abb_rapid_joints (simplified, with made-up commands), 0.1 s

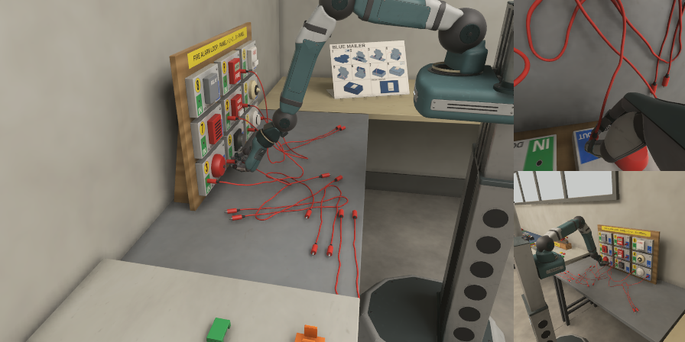R joints -17 69 94 -28 -127, 684 158 878, 93 -21 -31, -11 64 -76, 2, tips 16 34 125, 17 57 125, 7 45 63. Torso joints 796. Base. Camera 155 1236 1442, 34 -83 -45, -93 -36 -4
MoveAbsJ [-17.4,69.0,93.6,-27.8,-126.8], v10, fine, tool0;
g_MoveTo 2.4;
Set_thumb [16.1,33.5,124.7];
Set_index [16.9,56.7,125.5];
Set_middle [6.7,45.2,62.6];
Set_torso [795.8];
Set_base [0.0,0.0,0.0];

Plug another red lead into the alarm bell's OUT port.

MoveAbsJ [-17.3,69.4,92.4,-26.9,-126.9], v50, fine, tool0;
g_MoveTo 0.0;
Set_thumb [17.2,48.1,120.1];
Set_index [18.0,42.5,120.1];
Set_middle [6.7,45.2,62.8];
